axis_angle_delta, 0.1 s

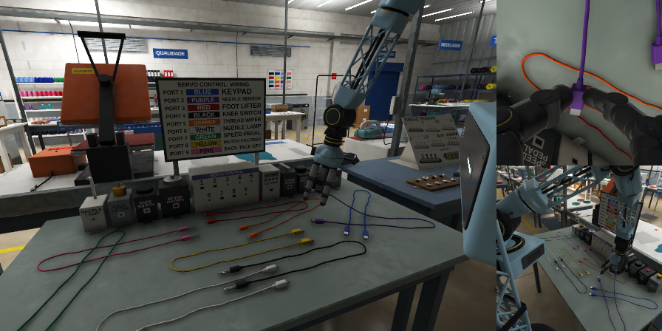R 529 -420 89, 16 3 -99, -23 97 -1, 9, tips 0 -18 175, 30 96 176, 0 13 177, -30 96 176. Camera 196 412 451, 61 -73 -30, -77 -64 -1

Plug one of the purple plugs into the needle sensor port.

position: 1.4 -2.5 0.1; rotation: 0.00 0.00 -1.00 15.0; gripper: 0.0; thumb: 0.0 2.7 -1.3; index: 0.0 -0.2 0.1; middle: 0.0 -3.7 -2.1; ring: 0.0 -0.2 0.1
